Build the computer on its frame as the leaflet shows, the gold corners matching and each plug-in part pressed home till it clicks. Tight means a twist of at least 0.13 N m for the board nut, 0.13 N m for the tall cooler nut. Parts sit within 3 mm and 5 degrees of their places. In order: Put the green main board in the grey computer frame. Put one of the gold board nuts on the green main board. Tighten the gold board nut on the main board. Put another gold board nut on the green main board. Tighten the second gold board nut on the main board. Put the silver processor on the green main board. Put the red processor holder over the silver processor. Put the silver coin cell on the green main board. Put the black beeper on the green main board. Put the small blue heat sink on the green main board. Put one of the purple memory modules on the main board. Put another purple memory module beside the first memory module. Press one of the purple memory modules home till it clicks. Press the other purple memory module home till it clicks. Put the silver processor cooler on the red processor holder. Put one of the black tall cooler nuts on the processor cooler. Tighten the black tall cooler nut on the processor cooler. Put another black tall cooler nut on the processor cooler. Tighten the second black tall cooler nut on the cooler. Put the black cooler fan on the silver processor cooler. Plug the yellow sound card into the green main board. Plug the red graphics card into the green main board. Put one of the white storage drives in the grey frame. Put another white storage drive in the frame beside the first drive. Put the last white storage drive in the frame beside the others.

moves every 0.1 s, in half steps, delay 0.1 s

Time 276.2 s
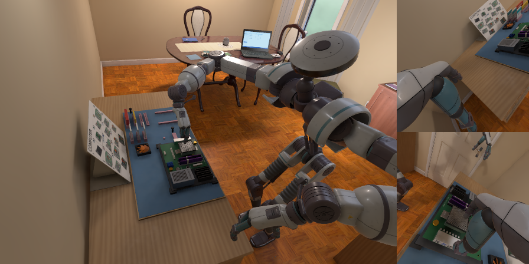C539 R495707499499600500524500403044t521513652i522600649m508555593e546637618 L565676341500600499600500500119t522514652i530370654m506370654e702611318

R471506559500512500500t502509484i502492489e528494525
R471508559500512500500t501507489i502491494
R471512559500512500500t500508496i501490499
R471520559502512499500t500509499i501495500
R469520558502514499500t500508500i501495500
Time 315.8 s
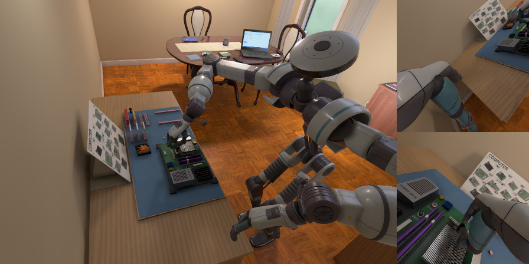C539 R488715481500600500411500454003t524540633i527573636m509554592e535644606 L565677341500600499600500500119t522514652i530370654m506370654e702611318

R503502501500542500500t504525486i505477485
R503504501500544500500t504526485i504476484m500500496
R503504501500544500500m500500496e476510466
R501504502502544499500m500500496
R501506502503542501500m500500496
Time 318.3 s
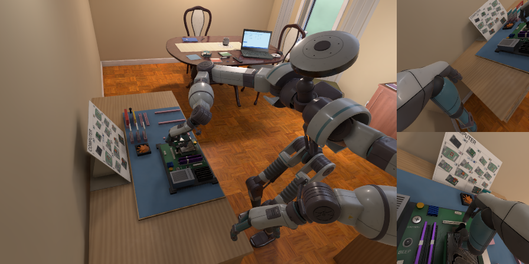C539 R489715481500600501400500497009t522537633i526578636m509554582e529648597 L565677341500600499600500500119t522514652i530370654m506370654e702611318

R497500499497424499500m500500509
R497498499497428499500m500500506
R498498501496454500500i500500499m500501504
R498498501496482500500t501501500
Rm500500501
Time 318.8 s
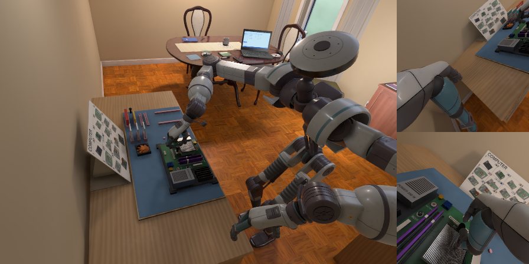C539 R489715481500600500412500452009t523537633i526579635m509554592e536645607 L565676341500600499600500500119t522514652i530370654m506370654e702611318

Rm500500501
Rt500501500i500499500
R500500500500498500500t500504500i500495500
R499500498e497492499
Rt500504500i500495500
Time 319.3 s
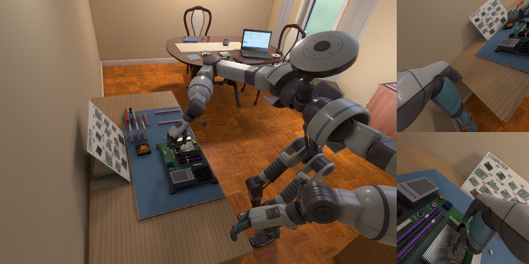C539 R488715480500600500413500451004t524540634i527575635m509554593e536644607 L565677341500600499600500500119t522514652i530370654m506370654e702611318

Rt500499500i500495500
Ri500495500
R500500500500504500500t501504498i501496498
R501500502500518500500t502515493i503489493m500500497
R503502501500532500500t503524487i504481487m500499496
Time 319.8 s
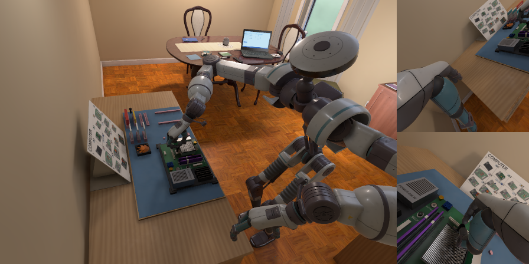C539 R488715480500600499411500455003t524540634i527573636m509554592e535644606 L565677341500600499600500500119t522514652i530370654m506370654e702611318

R503502501500540500500t504526486i505478485
R502502499500542500500t505527485i504476484m500500496
R501502502502544499500t506527485m500500496e476510466
R503504501502544499500m500500496
R503504501502544499500m500500496
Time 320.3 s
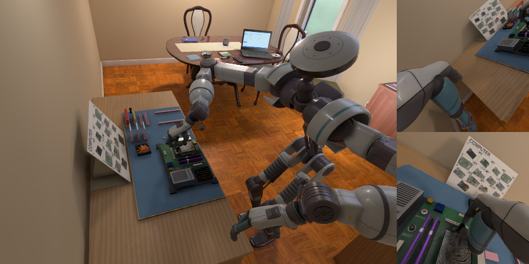C539 R489715481500600499400500491002t521540634i527572636m509554585e530647599 L565676341500600499600500500119t522514652i530370654m506370654e702611318

R502506499503542501500
R502506499503542501500m500500496e473514458
R502506499501544502500
R502506499502544499500m500501497
R503506498502544499500
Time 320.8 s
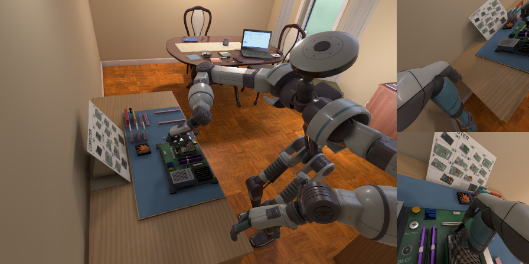C539 R489715481500600499404500528002t520541634i527572636m509554580e525651590 L565676341500600499600500500119t522514652i530370654m506370654e702611318

R503506498502544499500e477514453
R502506496503542501500t510527485m500501499
R501506497503526501500
R500506496502510499500
hold
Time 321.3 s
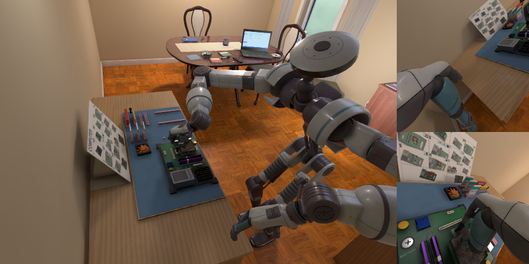C539 R490715481500600499415500553002t519541634i527572636m509556579e521654582 L565676341500600499600500500119t522514652i530370654m506370654e702611318

hold
Rt509520489i504482489
Rt503507497i501493497
Rt500499500i500501500
hold
Rt500498500
Ri500501500
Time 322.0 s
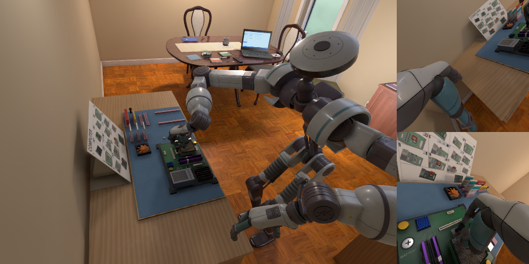C539 R490715481500600499415500553003t518541634i527573635m509556579e521654582 L565677341500600499600500500119t522514652i530370654m506370654e702611318

Rt500496500i499503500
Rt502495500i499508500m500499504
Rt504497500i499508500m500500507
Rt504499500i499504500m500500507
Rt503500500m500500508
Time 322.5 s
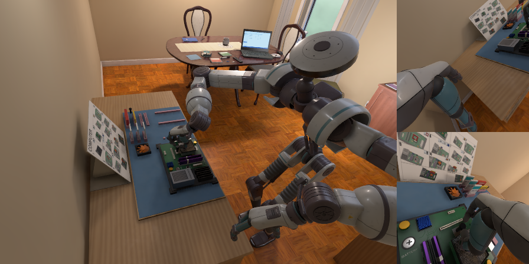C539 R490716481500600499415501553012t521536633i526581635m509555584e521654581 L565676341500600499600500500119t522514652i530370654m506370654e702611318

R500494500t502500500i500499500m500500506
R500490500m500499506
R500484500
R498484501
R487482513500496500500
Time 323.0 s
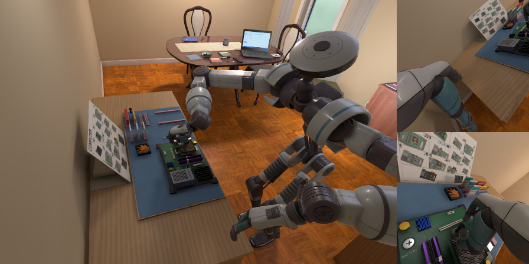C539 R490713481500600499415501553011t524536633i526581635m509554593e521654582 L565677341500600499600500500119t522514652i530370654m506370654e702611318

R473484532500490500500
R448484560500480500500e533466569
R429486582500472500500e549462590
R416486595498468501500e561460601
R414490599498466501500
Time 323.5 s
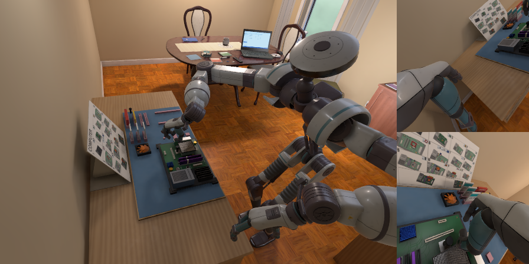C539 R478709494501600500408501539011t524536633i526581635m509554593e530646599 L565677341500600499600500500119t522514652i530370654m506370654e702611318

R413490597498466501500
R414492596498466501500
R414494596498466501500e557478563
R415496598498466501500e550478551
R414498599498466501500e540480541
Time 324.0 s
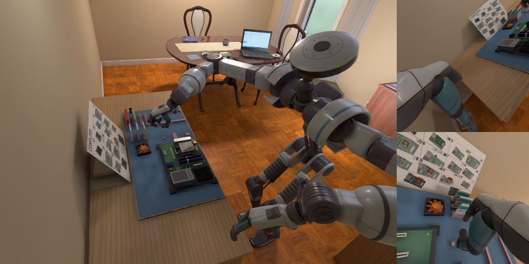C539 R455707518501600500400501509011t524536633i526581635m509554593e544640616 L565676341500600499600500500119t522514652i530370654m506370654e702611318

R414502599498466501500
R413502597497468502500
R412502595497468502500
R414508596498466501500
R414510596499466503500e490500492
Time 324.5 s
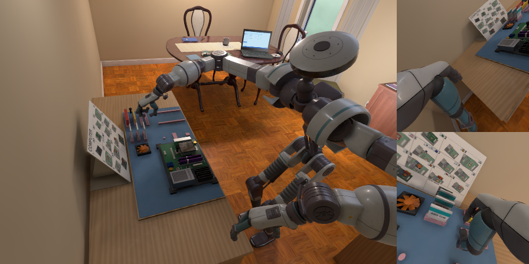C539 R433708543501600500402501480011t524536633i526581635m509554593e548639620 L565676341500600499600500500119t522514652i530370654m506370654e702611318

R413510597499466503500e482502483
R414512596499468503500
R415514593498468501500
R418518591498468501500
R425518579501472502500
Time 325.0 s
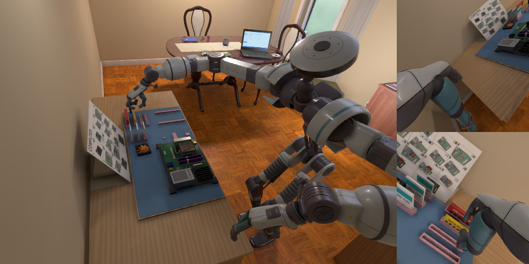C539 R411711567501600499412500452011t524536633i526581635m509554593e539643610 L565676341500600499600500500119t522514652i530370654m506370654e702611318

R437520569502476503500
R453522552501482502500
R467526538503486501500
R481530519503492501500
R491528508
